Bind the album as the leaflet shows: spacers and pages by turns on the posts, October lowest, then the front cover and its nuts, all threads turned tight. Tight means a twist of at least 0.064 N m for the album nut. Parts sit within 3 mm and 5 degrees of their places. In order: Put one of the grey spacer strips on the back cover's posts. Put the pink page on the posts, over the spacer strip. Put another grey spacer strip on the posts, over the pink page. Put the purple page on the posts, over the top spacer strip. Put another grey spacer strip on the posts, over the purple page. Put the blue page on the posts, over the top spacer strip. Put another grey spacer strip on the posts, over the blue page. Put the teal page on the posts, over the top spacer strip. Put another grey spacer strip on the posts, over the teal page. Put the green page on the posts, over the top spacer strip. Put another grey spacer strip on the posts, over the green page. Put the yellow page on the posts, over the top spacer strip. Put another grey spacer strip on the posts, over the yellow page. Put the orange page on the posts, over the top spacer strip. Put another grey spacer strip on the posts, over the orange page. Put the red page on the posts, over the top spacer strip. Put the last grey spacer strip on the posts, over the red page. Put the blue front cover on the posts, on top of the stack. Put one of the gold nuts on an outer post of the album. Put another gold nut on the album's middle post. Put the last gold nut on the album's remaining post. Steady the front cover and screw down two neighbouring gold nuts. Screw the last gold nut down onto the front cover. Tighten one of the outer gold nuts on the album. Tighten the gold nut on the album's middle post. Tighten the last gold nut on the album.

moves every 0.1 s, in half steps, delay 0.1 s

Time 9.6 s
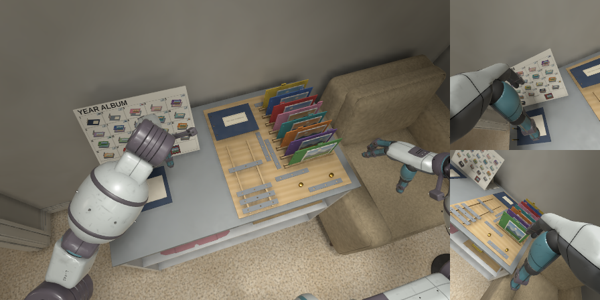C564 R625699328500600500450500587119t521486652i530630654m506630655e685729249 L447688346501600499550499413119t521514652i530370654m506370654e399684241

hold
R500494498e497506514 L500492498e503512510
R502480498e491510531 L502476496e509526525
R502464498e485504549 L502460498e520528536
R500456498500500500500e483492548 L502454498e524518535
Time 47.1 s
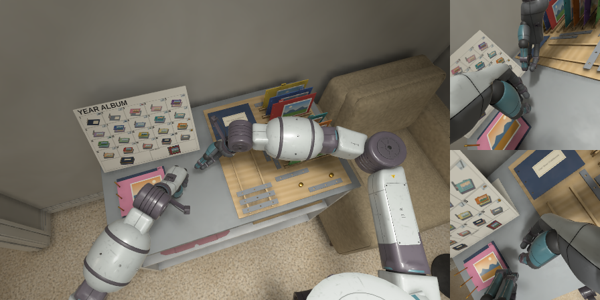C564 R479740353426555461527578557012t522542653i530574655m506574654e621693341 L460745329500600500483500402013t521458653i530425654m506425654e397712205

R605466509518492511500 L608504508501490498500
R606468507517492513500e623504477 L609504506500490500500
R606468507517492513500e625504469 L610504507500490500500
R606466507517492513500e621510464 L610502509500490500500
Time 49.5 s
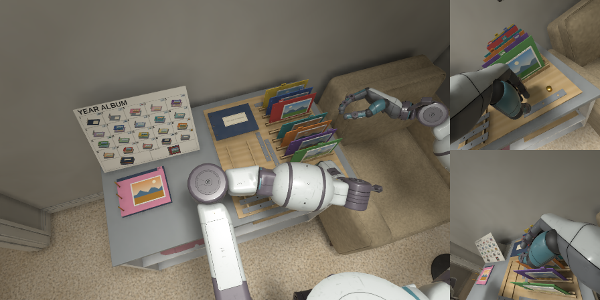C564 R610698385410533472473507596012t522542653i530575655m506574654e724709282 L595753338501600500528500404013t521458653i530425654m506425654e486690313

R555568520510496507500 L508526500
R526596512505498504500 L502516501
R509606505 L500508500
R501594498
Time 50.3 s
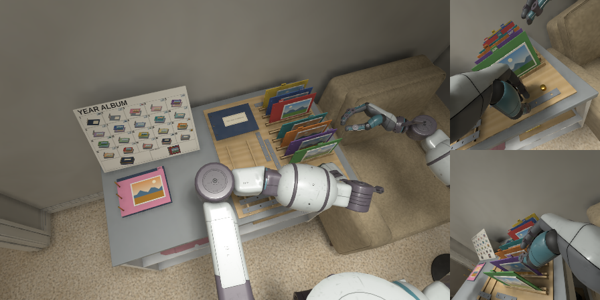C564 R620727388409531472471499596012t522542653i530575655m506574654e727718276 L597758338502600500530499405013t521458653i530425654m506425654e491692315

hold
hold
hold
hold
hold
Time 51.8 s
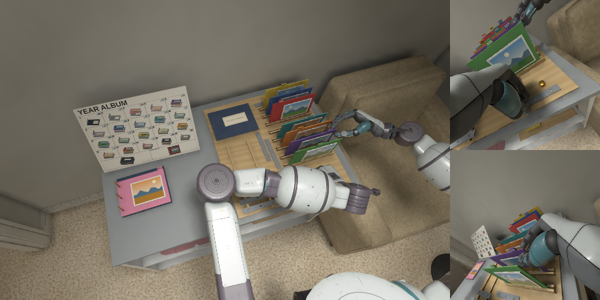C564 R610732385409531472471499596012t522542653i530575655m506574654e726719277 L597763338500600500531500405013t521458653i530425654m506425654e492695315

hold
R496502499
hold
hold
Rt500502500i500498500m500498500 Lt500499500i500501500m500501500
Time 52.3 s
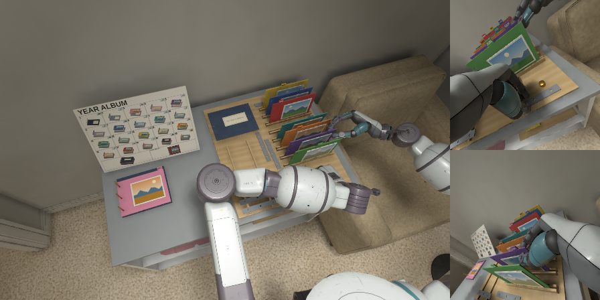C564 R609733384409531472471499596012t522542653i530575655m506574654e726719278 L597763338500600500531500405013t521458653i530425654m506425654e492695315

Rt500505500i500494500m500495500 L500502500t500495500i500505500m500504500
Rm500495500
Rt500505500i500494500m500495500 Li500505500m500505500
Rt500505500i500494500m500495500 Lt501496500i500505500m500505500
Rt499502500m500495500 Lt500496500i500505500m500499500
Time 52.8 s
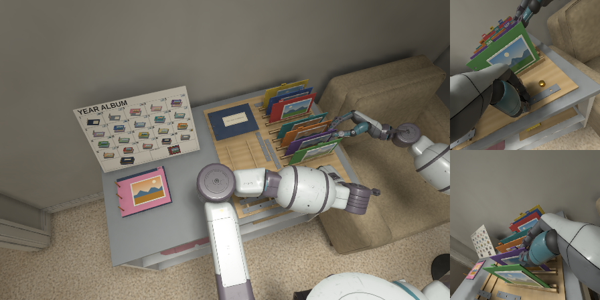C564 R609733384409531472471499596002t522546653i530569655m506569655e726719278 L597763338500600500531500405005t521455653i530430655m506429654e492696315

Rt500508497i500494497m500498498 Lt500496500i500505500m500499500
Rt502518493i499490495m501496497 Lt500495500
Rt503526489i499486493m501494496 Lt501496499i499503499m500504500
Rt503523490 Lt501492497i499505497m500505499
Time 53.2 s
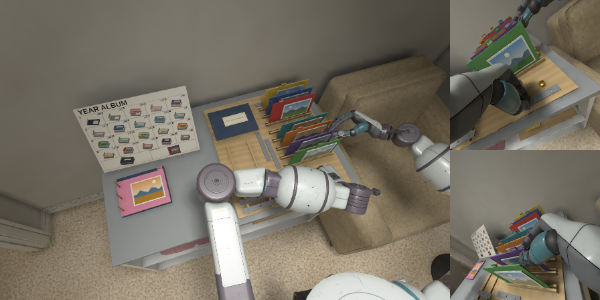C564 R609733384409531472471499596000t522548653i530566655m506568654e726719278 L597763338500600500531500405000t521452654i530434655m506429655e492695315

Rt503523491i500484493m500492496 Lt501489496i499507497m500505498
hold
hold
L500484500500502500500e499484498
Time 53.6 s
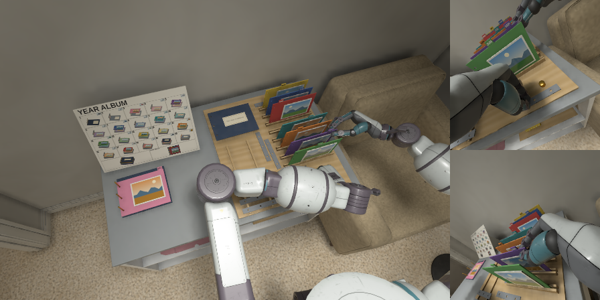C564 R609733384409531472471499596000t522549653i531566654m506567654e726719278 L597763338500600500531500405000t521452653i529436654m506430655e492695315

L496466501500504500500e489476495
L477452500500510500500e462470487
L451452498500516500500e436472477
L421462498500522500500e398478465
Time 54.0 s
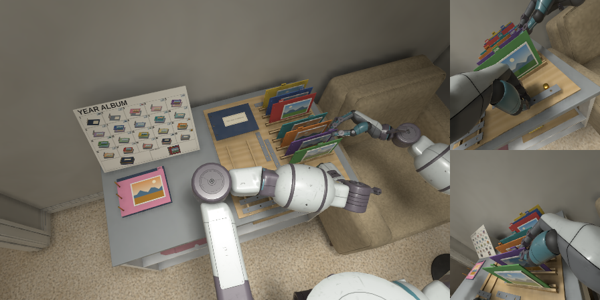C564 R609733384409531472471499596000t522549653i531566654m506567654e726719278 L594756338500600501526501403000t521452653i529436654m506430655e488691314

L401476497500524500500e378490453
L390486498500522500500e371498442
R500496500 L390488498498522499500e367506433
R500480500 L390490498498522499500e372508424
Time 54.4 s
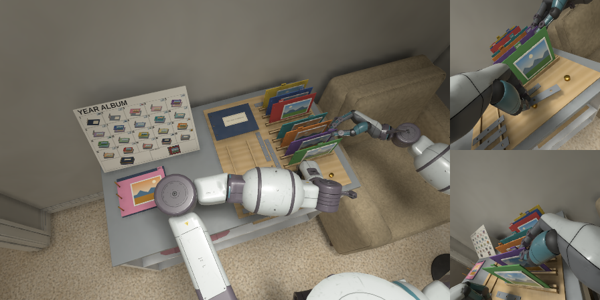C564 R609733384409531472471499596000t522549653i531566654m506567654e726719278 L573751338500600501509501400000t521452653i529436654m506430655e464688305

R498458499 L390490498500522500500e377508415
R498432499 L390490498500522500500e385512409
R492418498498500499500e498480508 L391492496500522500500e393518403
R462424495490500497500e490476522 L391492496498522499500e401520397
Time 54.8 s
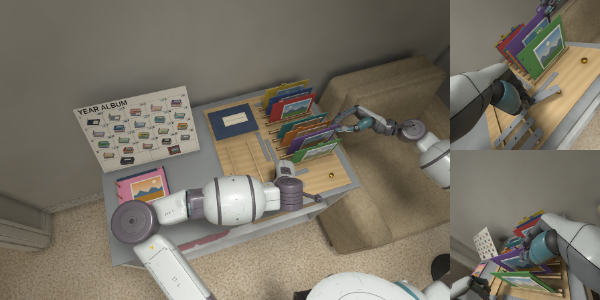C564 R609723384409531472471499596000t522549653i531566654m506567654e726717278 L550749337500600501492501400000t521452653i529436654m506430655e438690287

R427432492485500496500 L390490498500522500500e409514391
R402454487479500492500 L388494497500522500500e416514387
R396466487477502491500 L390492498498522499500
R392474484476502491500 L390490498498522499500
